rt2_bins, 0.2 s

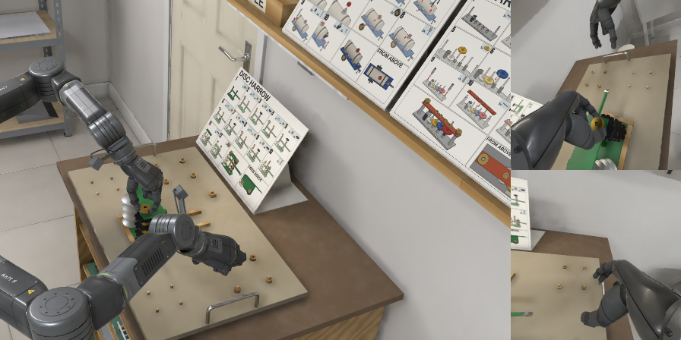R 563 -303 162, 14 40 -91, 94 -34 0, 69, tips 15 5 124, 24 89 125, 6 89 125, -10 41 66, -21 39 60. L 483 -55 154, -1 1 -100, -74 67 1, 10, tips 17 -29 124, 16 -65 125, 7 -43 67, -10 -40 59, -21 -40 54. Base. Camera 64 -1255 1157, 43 71 -56, 88 -46 9

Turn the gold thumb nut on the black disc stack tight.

0 128 128 128 128 128 128 70 128 128 128 128 128 128 128 128 128 128 128 128 128 128 128 128 128 127 128 127 62 255 127 128 129 128 128 128 128 128 126 128 127 127 128 127 127 128 128 128
